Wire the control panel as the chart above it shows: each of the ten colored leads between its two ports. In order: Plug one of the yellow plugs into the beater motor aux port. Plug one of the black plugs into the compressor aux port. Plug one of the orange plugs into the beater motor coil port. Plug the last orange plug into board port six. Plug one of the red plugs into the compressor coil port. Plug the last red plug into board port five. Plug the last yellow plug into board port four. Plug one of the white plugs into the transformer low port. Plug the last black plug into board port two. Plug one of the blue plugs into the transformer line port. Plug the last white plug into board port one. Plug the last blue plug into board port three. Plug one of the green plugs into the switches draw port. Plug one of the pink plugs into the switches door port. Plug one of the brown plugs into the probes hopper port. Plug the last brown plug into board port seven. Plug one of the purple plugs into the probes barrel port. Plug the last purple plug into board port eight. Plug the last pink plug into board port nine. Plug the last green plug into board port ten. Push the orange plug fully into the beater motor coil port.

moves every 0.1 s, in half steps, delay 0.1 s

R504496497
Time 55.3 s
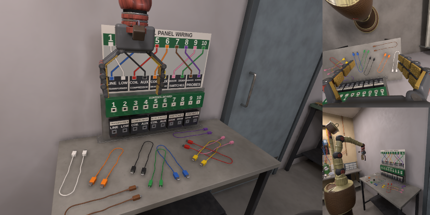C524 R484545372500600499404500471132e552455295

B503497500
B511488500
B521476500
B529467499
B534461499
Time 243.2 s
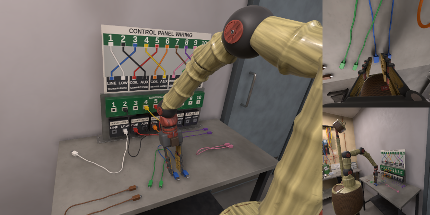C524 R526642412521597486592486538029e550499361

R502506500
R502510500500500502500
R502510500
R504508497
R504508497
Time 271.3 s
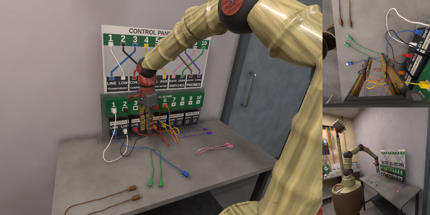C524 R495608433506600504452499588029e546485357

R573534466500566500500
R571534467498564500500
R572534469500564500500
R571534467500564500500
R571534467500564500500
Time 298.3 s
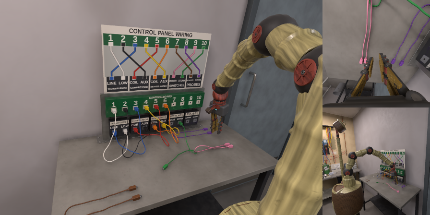C524 R593630480517598512447499585019e581500387

R546524485500528498500
R525522491500514498500
R511518494
R501508496
R500500498
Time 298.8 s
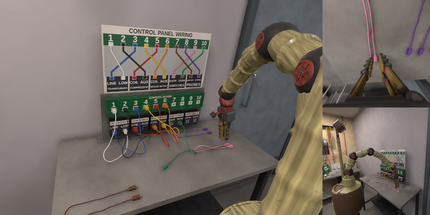C524 R601636478520598508463500593019e584503390

hold
hold
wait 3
R497496496
hold
hold
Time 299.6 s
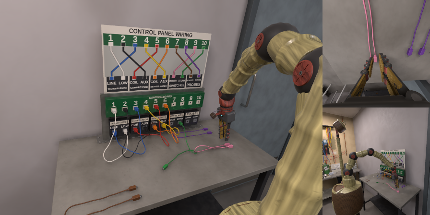C524 R601637478520598508463500593019e584503390

R498496498
hold
hold
R500500498500502502500
R500504498499502506500
R500508498497500509500
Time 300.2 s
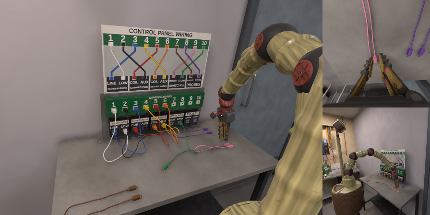C524 R601637478518598508464500593019e584504390

R498510498497500509500
R498510498497500509500
R498508498497500509500
R500506498497500509500
R500508498497500509500
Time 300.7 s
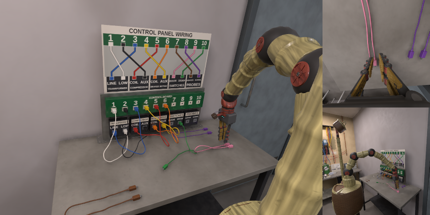C524 R601640478511599505464499593019e587506392

R500508498497500509500
R498508498496500509500
R498508498496500509500
R500510498497500509500
R500508498499500506500
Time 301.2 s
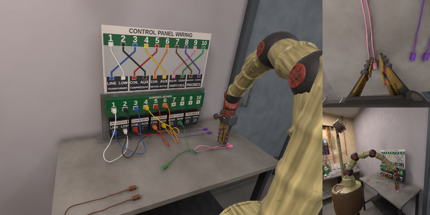C524 R601644478503600501464500593019e590509395

R499508496499500504500
R499508496
R499510496498500502500
R499508496500500502506
R503502495500500500500
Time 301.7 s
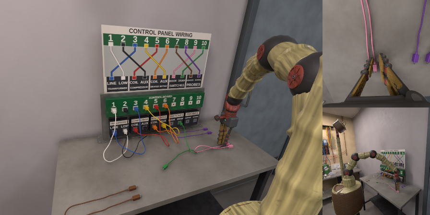C524 R601647478500600500464500593019e591511396

R505496493
R507494493
R507496495
R510496498
R510496500
